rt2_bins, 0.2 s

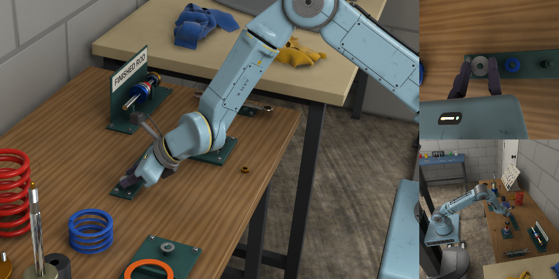R 719 91 30, 75 9 -66, 12 -99 0, 33. Camera 197 1211 860, 26 -82 -51, -94 -33 6

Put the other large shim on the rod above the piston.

0 128 128 132 128 128 128 253
